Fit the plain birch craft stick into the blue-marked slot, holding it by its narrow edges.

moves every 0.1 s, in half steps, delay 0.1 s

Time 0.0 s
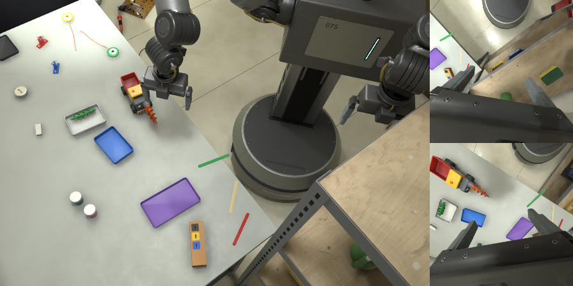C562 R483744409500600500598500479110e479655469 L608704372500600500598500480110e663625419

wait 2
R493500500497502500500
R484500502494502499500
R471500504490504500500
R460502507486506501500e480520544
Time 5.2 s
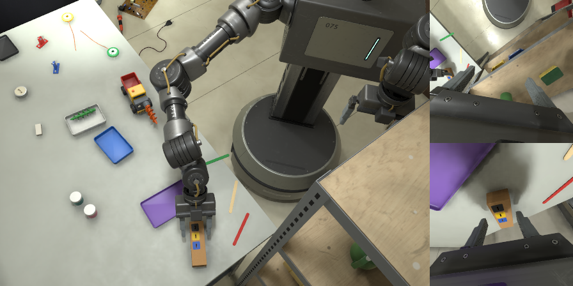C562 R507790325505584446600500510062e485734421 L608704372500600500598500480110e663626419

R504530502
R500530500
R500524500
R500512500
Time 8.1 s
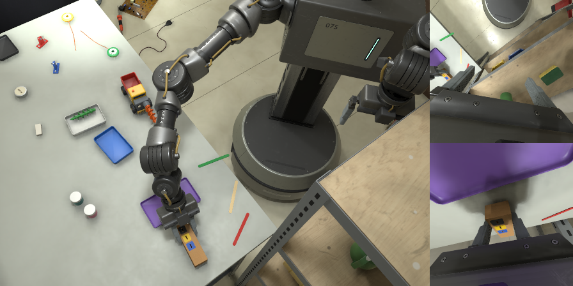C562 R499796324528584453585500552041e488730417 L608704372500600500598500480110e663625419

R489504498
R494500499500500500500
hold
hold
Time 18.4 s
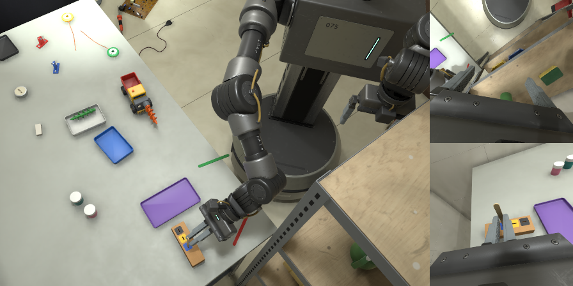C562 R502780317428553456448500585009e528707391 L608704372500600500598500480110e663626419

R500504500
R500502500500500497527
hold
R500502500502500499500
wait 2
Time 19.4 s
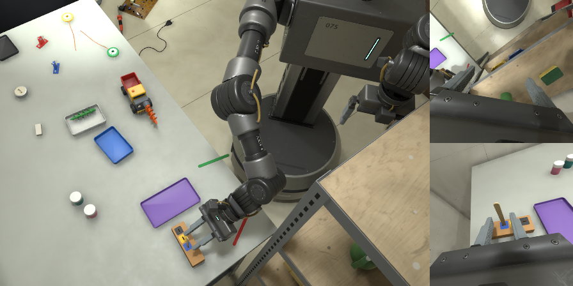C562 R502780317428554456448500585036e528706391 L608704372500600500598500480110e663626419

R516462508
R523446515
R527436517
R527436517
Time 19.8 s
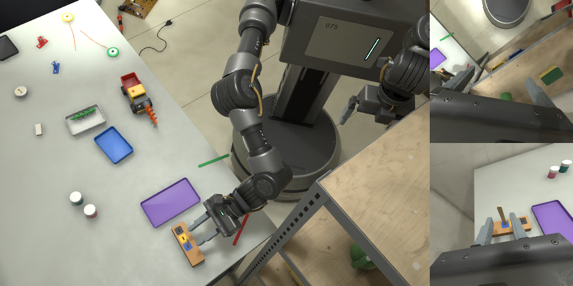C562 R506769320428554456448500585036e528700392 L608704372500600500598500480110e663626419

R521450512e508460504
R513468508e511464505
R505486504
hold
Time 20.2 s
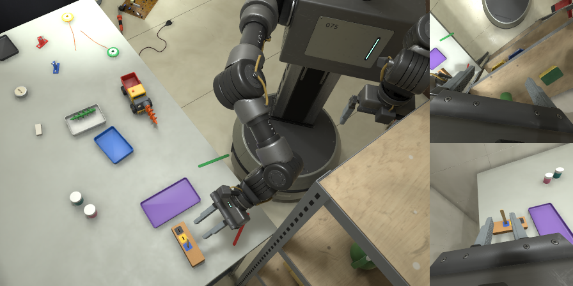C562 R509764321428554456448500585036e529693392 L608704372500600500598500480110e663625419

hold
hold
hold
hold
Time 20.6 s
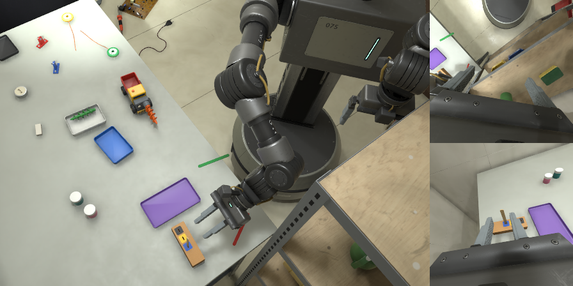C562 R509764321428554456448500585036e530693392 L608704372500600500598500480110e663625419

hold
hold
hold
hold
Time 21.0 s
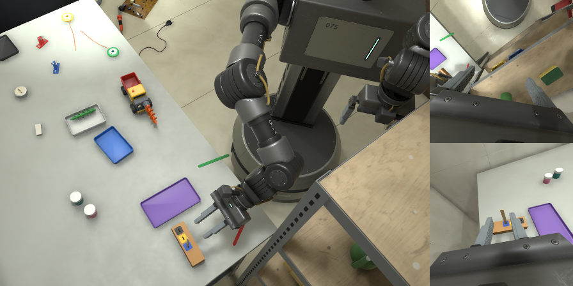C562 R509764321428554456448500585036e530693392 L608704372500600500598500480110e663625419

done
